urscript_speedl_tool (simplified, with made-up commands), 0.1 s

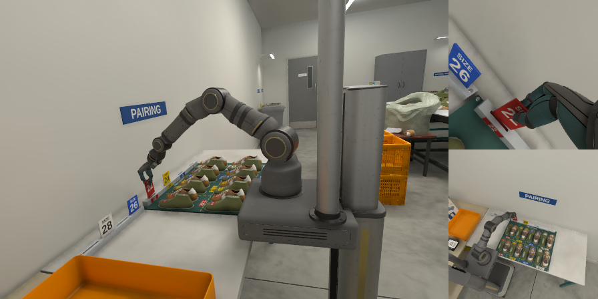R -380 371 968, 0 99 13, -97 -3 26, 1, tips 13 32 105, 17 44 106, 3 46 105. Base. Camera 464, -2 24 97, 100 9 0

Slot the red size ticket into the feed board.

speedl(in_tool([-0.001, -0.001, 0.019, 0.00, 0.00, 0.00]), a=5)
rq_move(255)
set_thumb([0.000, 0.000, 0.000])
set_index([0.000, 0.000, 0.000])
set_middle([0.000, 0.000, 0.000])
set_base([0.000, 0.000, 0.00])
